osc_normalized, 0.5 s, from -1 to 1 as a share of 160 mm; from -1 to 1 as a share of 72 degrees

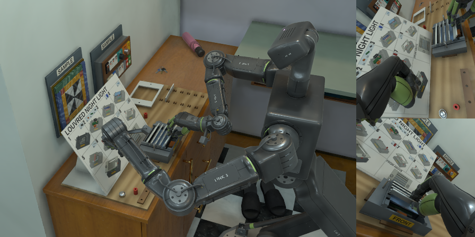R 456 -53 90, 56 -9 -82, 81 -11 57, 0, tips 15 40 124, 23 53 126, 7 54 125, -10 43 56, -22 42 51. L 573 177 143, 0 0 -100, -46 89 0, 0, tips 21 -44 80, 18 -46 124, 6 -44 74, -10 -40 66, -23 -39 60. Base. Camera 59 1225 1181, 22 -76 -61, -96 -29 2

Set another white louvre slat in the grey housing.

[0.003, 0.003, -0.016, 0.000, 0.000, 0.000, 1.00, 0.000, 0.000, 0.000, 0.000, 0.007, 0.005, 0.000, 0.000, 0.000, 0.000, 0.000, 0.000, 0.000, 0.000, 0.000, -0.001, -0.002, 0.001, 0.000, 0.000, 0.000, 1.00, 0.000, 0.000, 0.000, 0.000, 0.000, 0.000, 0.000, 0.000, 0.000, 0.000, 0.000, 0.000, 0.000, 0.000, 0.000, 0.000, 0.000, 0.000]
